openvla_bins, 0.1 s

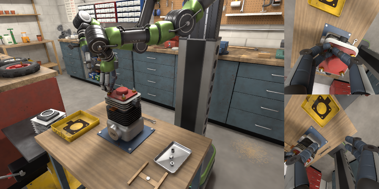R -273 -141 858, 4 90 44, -28 -41 87, 70, tips 0 -45 145, 12 43 147, -12 43 146. L -146 -28 742, -6 88 48, 38 -42 82, 0, tips 0 8 144, 12 -11 146, -12 -4 145. Base. Camera 549, -4 -90 -44

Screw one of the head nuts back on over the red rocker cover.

128 128 128 128 128 128 142 128 128 128 128 128 128 128 128 128 128 128 128 127 125 127 1 128 129 128 128 127 129 128 127 129 128 128 128
